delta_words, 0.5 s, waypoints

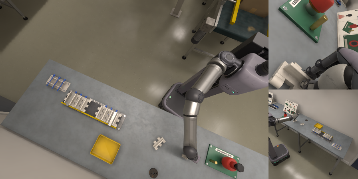R 423 876 -189, 0 100 0, 77 0 -63, 1, tips 12 30 105, 20 42 106, 5 45 105, -8 34 51. Base. Camera 912, 5 96 28, 100 -5 0

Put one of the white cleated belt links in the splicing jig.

R up 89 away 12 tipnear 3 ccw 9 tipleft 1 close 1t503513496i499497498m500495498r500500497 B500500500
